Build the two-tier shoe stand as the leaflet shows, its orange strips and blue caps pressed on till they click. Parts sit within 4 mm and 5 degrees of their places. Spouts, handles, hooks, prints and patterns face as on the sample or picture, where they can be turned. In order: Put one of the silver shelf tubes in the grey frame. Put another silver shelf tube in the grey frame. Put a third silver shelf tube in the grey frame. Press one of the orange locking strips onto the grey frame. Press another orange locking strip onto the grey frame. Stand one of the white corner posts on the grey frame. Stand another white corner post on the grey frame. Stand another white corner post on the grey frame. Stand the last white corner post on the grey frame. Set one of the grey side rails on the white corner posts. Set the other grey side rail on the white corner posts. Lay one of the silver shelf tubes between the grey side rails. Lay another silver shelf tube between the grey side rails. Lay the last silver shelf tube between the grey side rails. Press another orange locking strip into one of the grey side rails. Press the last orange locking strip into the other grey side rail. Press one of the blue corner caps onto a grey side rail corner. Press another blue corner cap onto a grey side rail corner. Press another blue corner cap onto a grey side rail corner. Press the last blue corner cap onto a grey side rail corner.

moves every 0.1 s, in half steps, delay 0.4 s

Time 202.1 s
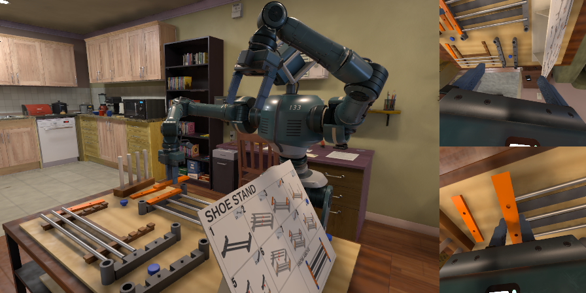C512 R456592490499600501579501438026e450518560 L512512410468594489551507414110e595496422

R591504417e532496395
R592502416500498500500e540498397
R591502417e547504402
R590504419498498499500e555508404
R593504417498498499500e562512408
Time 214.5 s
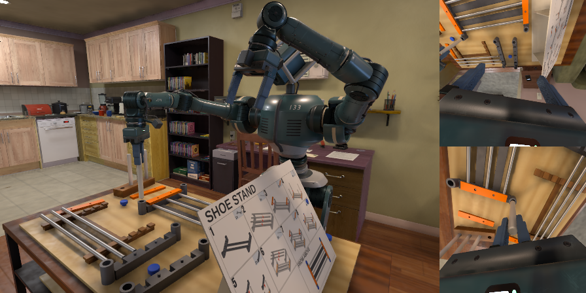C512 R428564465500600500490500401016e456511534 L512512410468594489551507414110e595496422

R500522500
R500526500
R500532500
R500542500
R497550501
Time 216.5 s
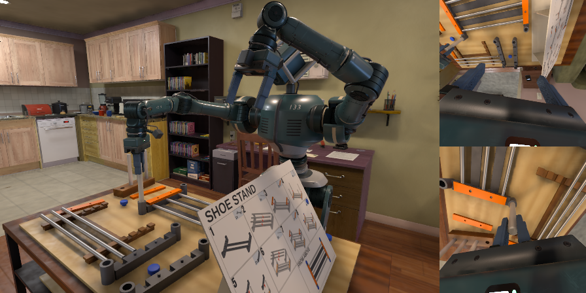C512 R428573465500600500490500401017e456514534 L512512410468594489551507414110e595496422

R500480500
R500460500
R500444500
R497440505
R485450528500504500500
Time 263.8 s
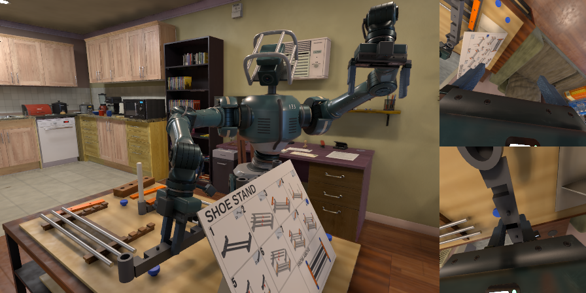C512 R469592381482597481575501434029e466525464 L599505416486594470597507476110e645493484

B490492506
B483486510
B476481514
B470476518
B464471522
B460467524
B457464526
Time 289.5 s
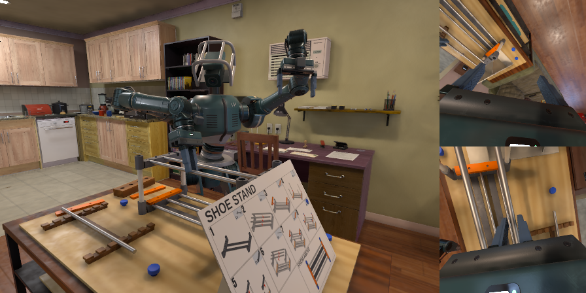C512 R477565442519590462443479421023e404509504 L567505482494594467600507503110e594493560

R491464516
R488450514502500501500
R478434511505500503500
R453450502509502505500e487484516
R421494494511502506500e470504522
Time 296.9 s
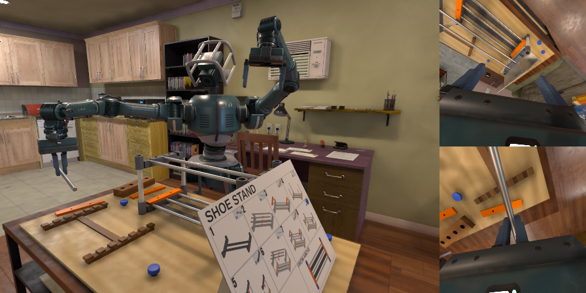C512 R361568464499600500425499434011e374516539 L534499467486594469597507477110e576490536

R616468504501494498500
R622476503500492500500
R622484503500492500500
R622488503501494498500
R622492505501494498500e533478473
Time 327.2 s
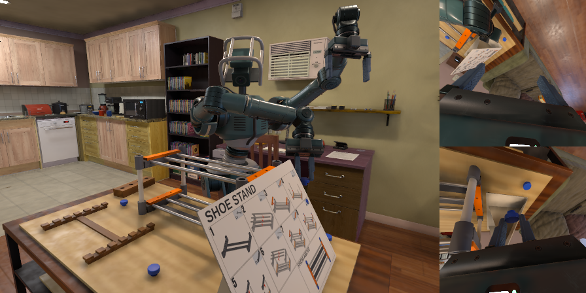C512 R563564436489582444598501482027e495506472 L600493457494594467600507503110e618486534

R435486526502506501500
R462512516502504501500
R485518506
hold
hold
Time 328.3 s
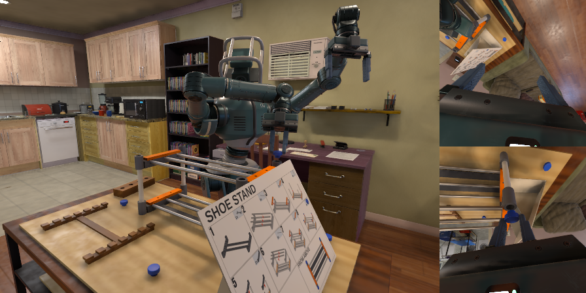C512 R544550444483582445596502472027e478497473 L600493457494594467600507503110e618486534

R498538499
R498538499
R498546499
R499546497
R499542497
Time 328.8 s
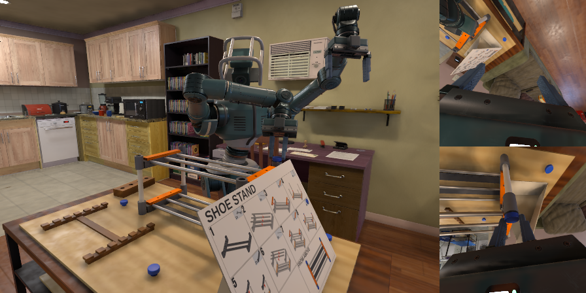C512 R543555444483581445596501472027e479499472 L600493457494594467600507503110e618486534

R499520497
R498498499
R497494496
R498494499
hold
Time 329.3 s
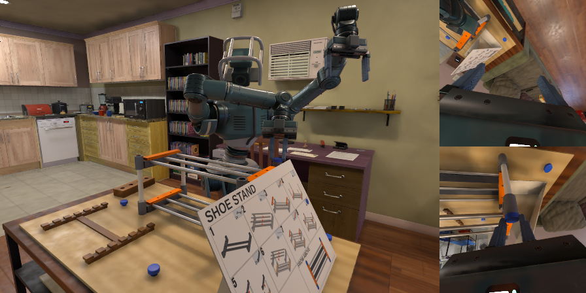C512 R544555444483580443596500472027e479499472 L600493458494594467600507503110e618486534

hold
hold
R500498500
hold
hold
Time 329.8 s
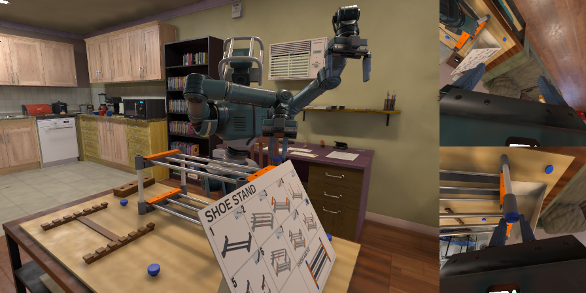C512 R544555444483582445596502473027e479499472 L600493457494594467600507503110e618486534

R502502501
R503504499500500500515
hold
R500502500
hold
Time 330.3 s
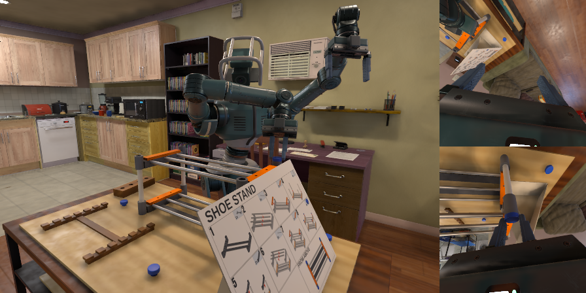C512 R544555444483582445596502472027e479499472 L600493457494594467600507503110e618486534

R501498503
R504476514
R511458522
R534464505500498500500
R560486474500494500500
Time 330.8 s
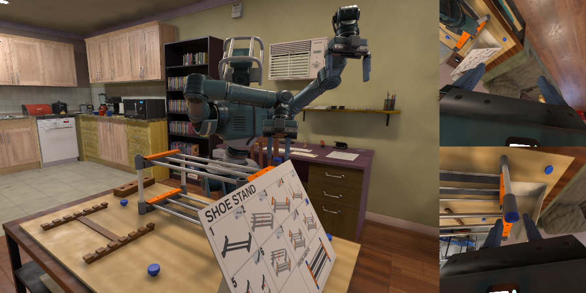C512 R544555444483582445596502472042e479499472 L600493457494594467600507503110e618486534

R579512443500492500500
R586530426500488500500
R587548420500486500500
R583562422498486499500
R571584436499484497500
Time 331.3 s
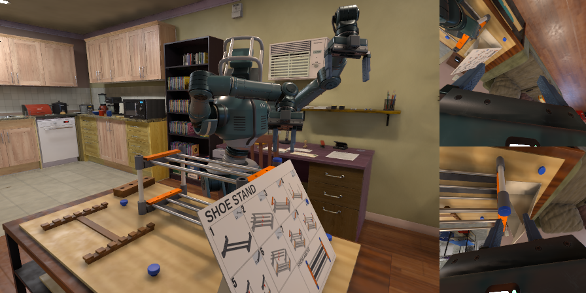C512 R553549443484582445597502475042e488498474 L600493457494594467600507503110e618486534

R554602452499484497500
R532616470498486499500
R519626483498486499500
R511624492498488499500
R505618496498490499500
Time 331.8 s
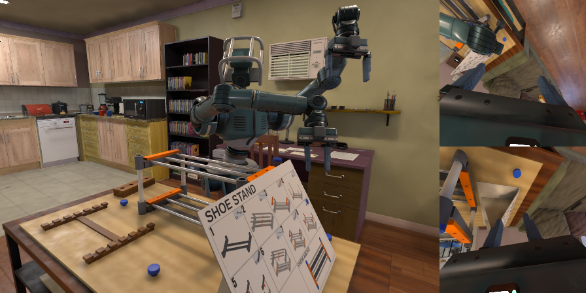C512 R573564425491582444599501486042e506513474 L600493457494594467600507503110e618486534

R503592499498494499500
R499562502
R499530502
R500512500
hold
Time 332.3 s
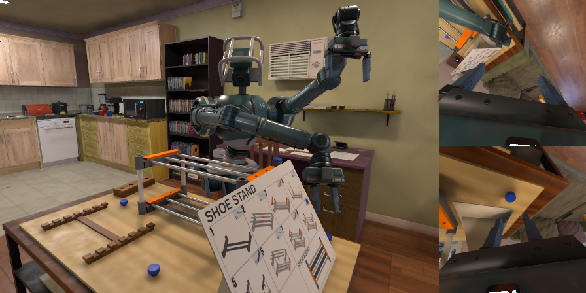C512 R577595422497582443600501497042e510529474 L600493457494594467600507503110e618486534

hold
R499510493
R499520486
R500526484
R500524484
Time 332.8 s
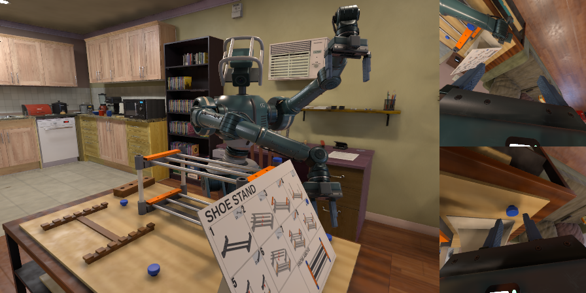C512 R577601422498582442600501497042e511531474 L600493457494594467600507503110e618486534

R500518488
R500512491
hold
hold
hold
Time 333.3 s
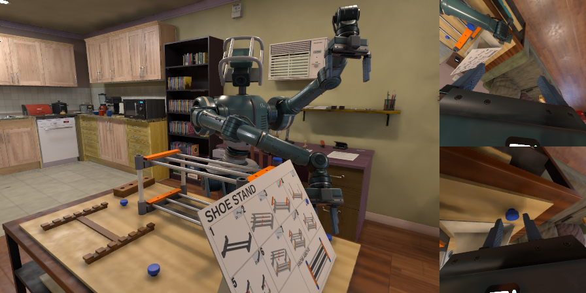C512 R577606418498582442600501497042e513536475 L600493457494594467600507503110e618486534

R498498499500500500460
R498500499500500500460
R500500500500500500462
hold
hold
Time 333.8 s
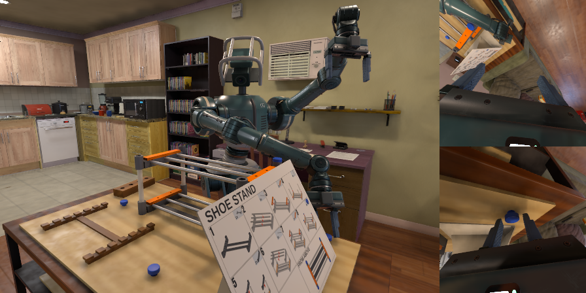C512 R577607418498582442600501497038e513536476 L600493457494594467600507503110e618486534

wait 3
R500482500 L515508515504498500500
R500464500 L532516529509494500500
R500448500500502500500 L554526548518488501500e540506527
R500438500502504501500 L565534561525484500500e542496536
R498414499503508499500 L570536568530480500500e538488543
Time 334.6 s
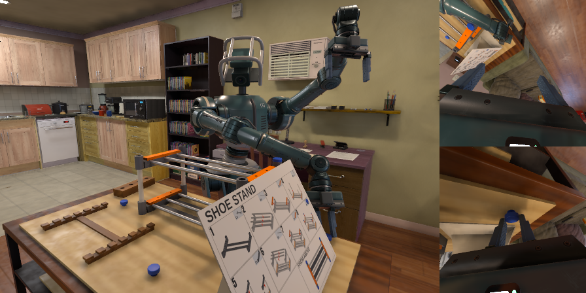C512 R577607418498582442600501497027e513536476 L600493457494594467600507503110e619486534

R496388498503512499500 L570538568530478498500e531484544
R496376500502516501500 L566542563529480497500e530490541
R493378501502518501500 L558546557524484497500e529496539
R489378499500518500500 L541546538517490498500e525502530
R481378497500520500500 L519540519510494499500
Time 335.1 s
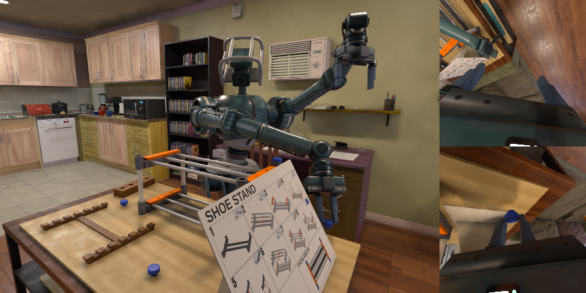C512 R577589417496582443600500493027e511524474 L615501471497599485598505518110e629485544

R470380493503522499500 L504524505
R456388489502522501500
R432404483500522500500
R408424477500522500500
R390450472500522500500
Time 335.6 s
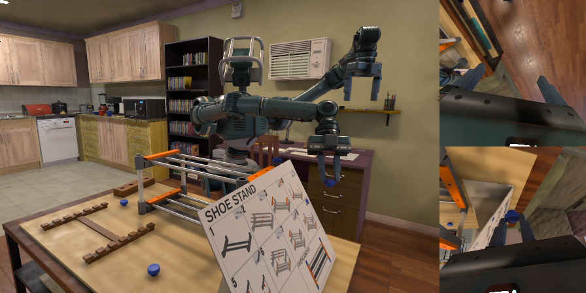C512 R574557417486583445597501477027e512510478 L626512481500600501596500528110e635486550

R382472470499522502500
R380488469499520502500
R379498468499520502500
R378506470499518502500
R382514470497516501500
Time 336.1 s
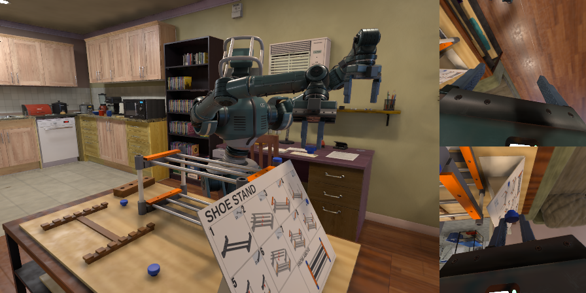C512 R552537411476583449591500458027e498500475 L626512481500600501596500528110e635486550

R392534473497512501500
R410550478499510502500
R444556485
R479548493
R498528499
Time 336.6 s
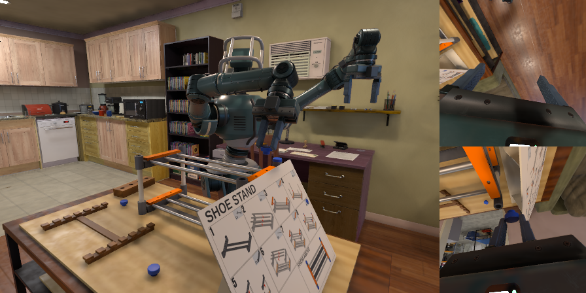C512 R521538403468582452583500444027e475501471 L626512481500600501596500528110e635486550

R502512501
hold
hold
R502508501499500502500
R502516501
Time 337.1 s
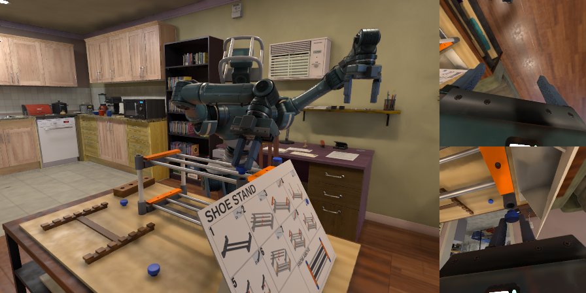C512 R511549401466582453581501442027e469505470 L626512481500600501596500528110e635486550

R502522501
R500520500
R498530499
R499538497
R499540497
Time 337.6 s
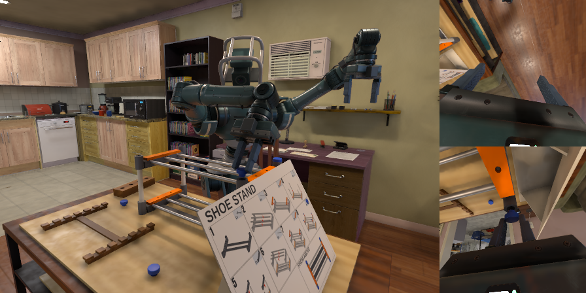C512 R512552401465581453581501442027e469506470 L626512481500600501596500528110e635486550

R498550499
R498552499
R498546499
R498522499
R498498499
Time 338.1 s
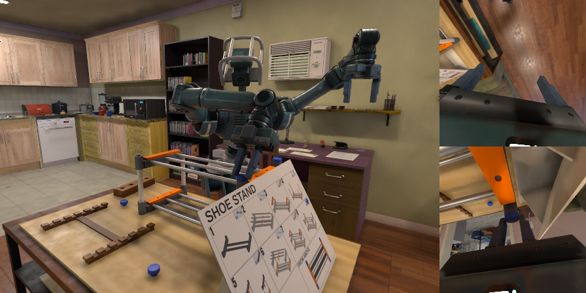C512 R512555401465580451581499442027e469508469 L626512482500600501596500528110e635486550

R499494497
R500492500503500499500
hold
hold
hold
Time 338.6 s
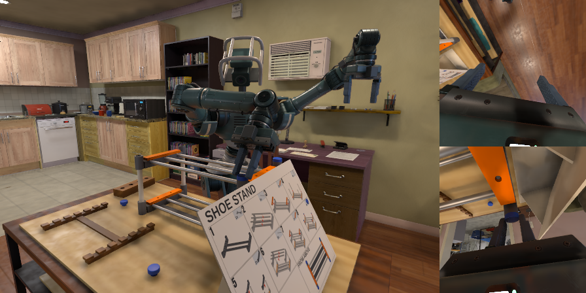C512 R512555401465581453581501442027e469507470 L626513481500600501596500528110e635486550

hold
R500502500
R501506498500500500516
R500506500
hold
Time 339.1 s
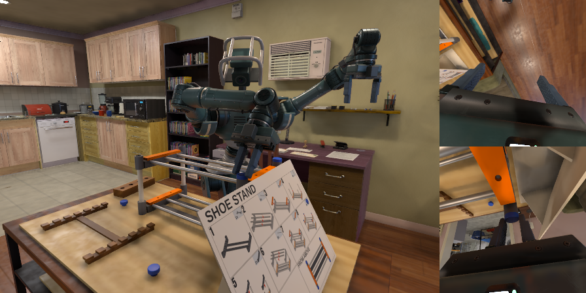C512 R512554401465581453581501442026e469507470 L626512481500600501596500528110e635486550

R500502500
R502498501
R509476512e504482505
R515452522e504472509
R503432520503498499500e498466512
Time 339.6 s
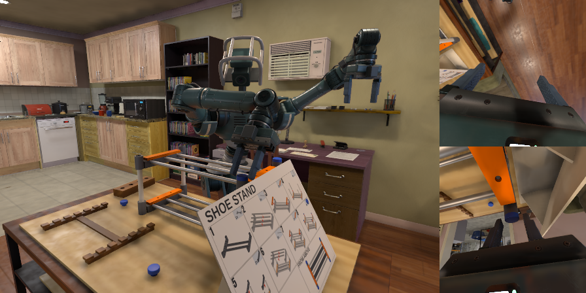C512 R512555401465581453581501442042e469507469 L626512481500600501596500528110e635486550

R483438507506496497500
R448486487509494496500
R422544476510492494500
R409580471512490495500
R412586470513490493500
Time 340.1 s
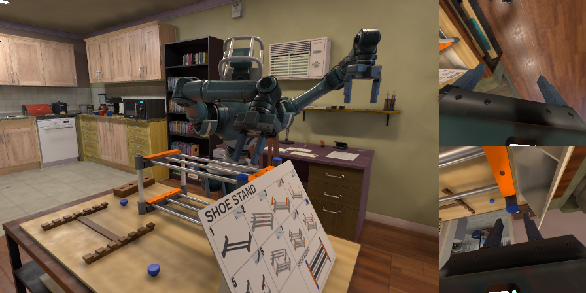C512 R512543404466582454582502443042e469501472 L626512481500600501596500528110e635486550

R417588473513488493500
R417590473514488492500
R417588473512488491500
R417590473511488492500
R419590474511488492500
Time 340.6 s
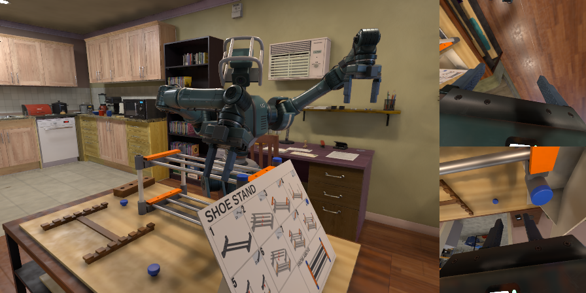C512 R491560397474588461587503450042e452511472 L626512481500600501596500528110e635486550

R421590473510490494500
R423592474508492493500
R433588477506492494500
R454574484
R478552490
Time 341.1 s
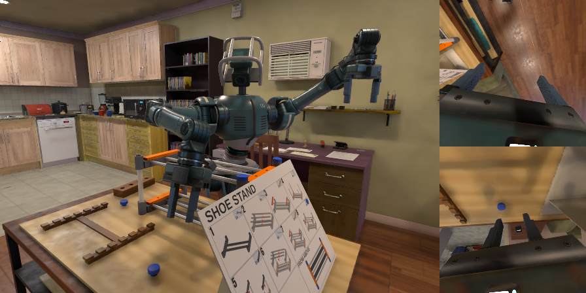C512 R469584390484594469592502460042e444523474 L626512481500600501596500528110e635486550

R495528497
hold
hold
hold
R497512496
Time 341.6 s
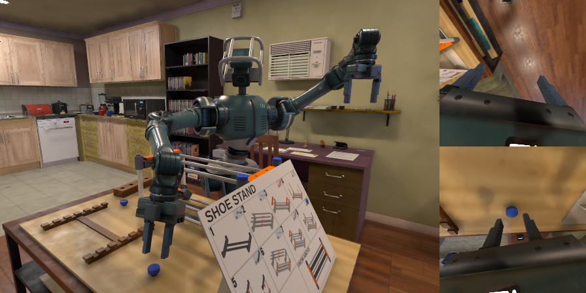C512 R459600387488595471593500463042e445531473 L626512481500600501596500528110e635486550

R498524492
R496532491
R498528492
R497520494
R500512496
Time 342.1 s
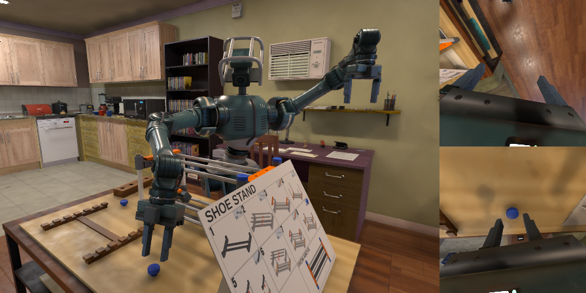C512 R459603386488595471593500463042e446533472 L626512481500600501596500528110e635486550

R501506498
hold
hold
R498500499500500500460
R500500500502500501460
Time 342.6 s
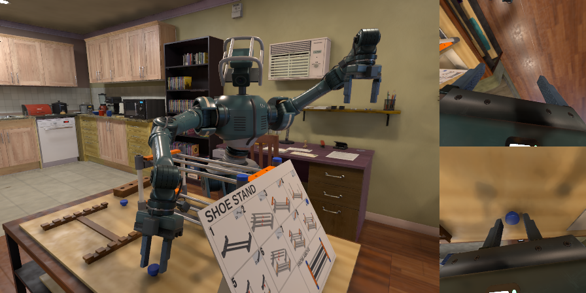C512 R459607384488595471593500463042e450536471 L626512481500600501596500528110e635486550

R500500500502500501461
R500500500500500500500
hold
hold
hold
hold
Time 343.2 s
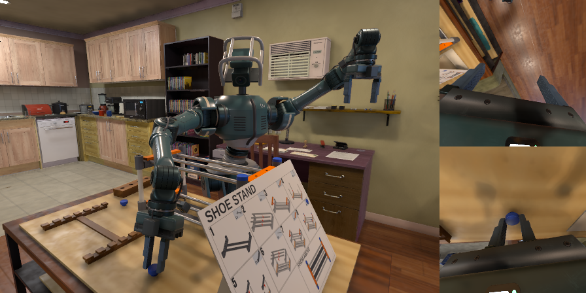C512 R458607384488595472593501463027e450536471 L626512481500600501596500528110e635486550

R500482500
R501464503
R503448506500498500500
R510438515500496500500e472458510 Le500498500
R518418533500492500500
R531400551501488498500
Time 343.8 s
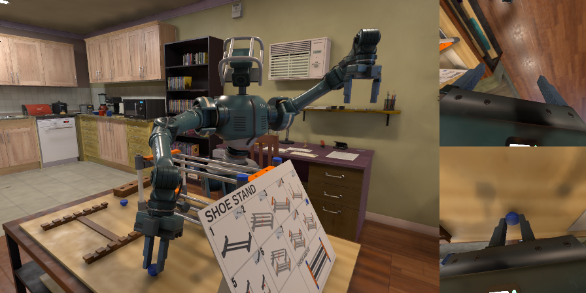C512 R458605384488595471593501463027e449534471 L626512481500600501596500528110e635486550

R536390563503484499500
R540390565503484499500
R540396565502484501500
R536406563502486501500
R528442549
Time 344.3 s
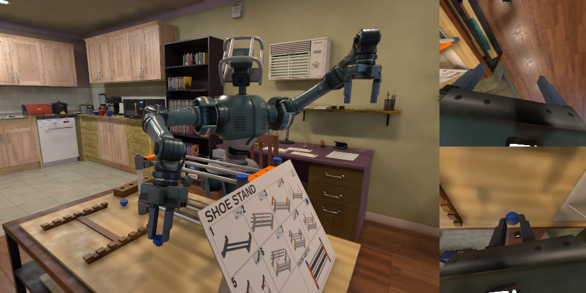C512 R463585393490595470595500470027e436522478 L626512481500600501596500528110e635486550

R518480533501496498500
R508502514
R503502504
hold
hold
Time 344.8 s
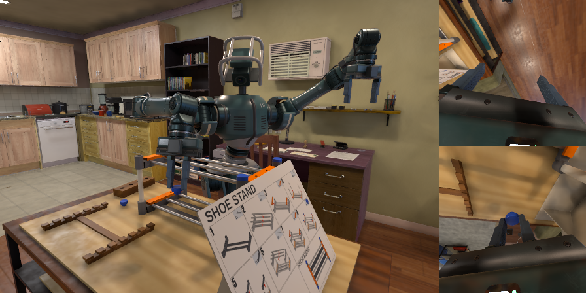C512 R472564407493595470598501480027e429516483 L626512481500600501596500528110e635486550

B497498495
B489492482
B478484464
B468477448
B462473438
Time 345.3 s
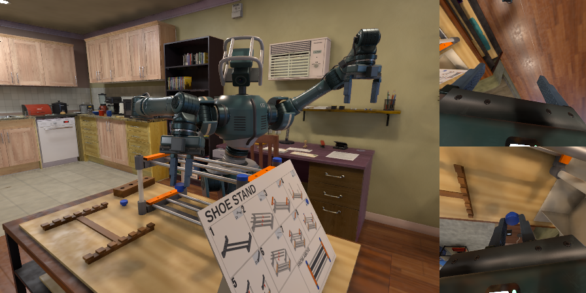C512 R472564409493595470598501480027e428516484 L625512481500600501596500528110e634486550

B462474438
B466476444
B474482458
B486490477
hold
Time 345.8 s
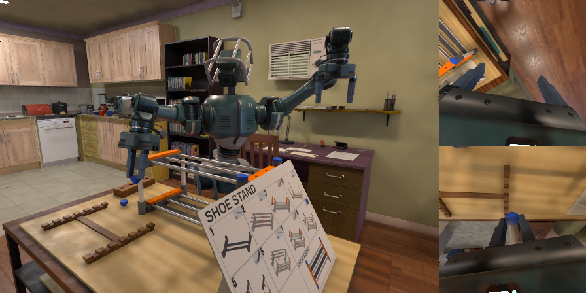C512 R426564432489595472593500463027e398516513 L590512475500600501599499510110e612486541

hold
hold
hold
hold
hold
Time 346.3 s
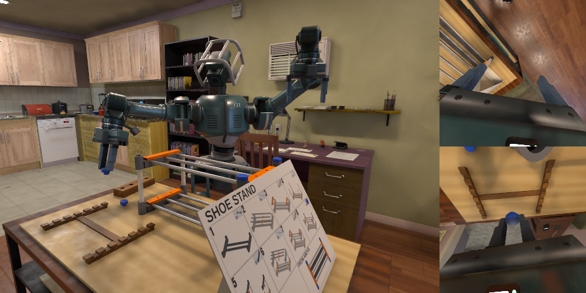C512 R408564445486595473590500456027e386516528 L575512475500600501600499503110e602486539

hold
hold
R502496501
R506478506500498500500
R516454516500494500500
